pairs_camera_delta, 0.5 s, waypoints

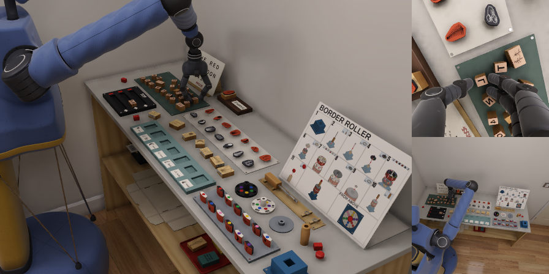R -47 -183 2291, 1 86 52, -100 4 -6, 29, tips 0 -27 177, 15 25 178, -15 24 178. Base. Camera 1065, 0 -85 -52

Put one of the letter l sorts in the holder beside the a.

position x=+0 y=+0 z=+0 rotation rx=-0.1 ry=+0.0 rz=+0.0 grip=-10 thumb thumb_x=+0 thumb_y=+5 thumb_z=-1 index index_x=+0 index_y=-5 index_z=-1 middle middle_x=+0 middle_y=-3 middle_z=+0
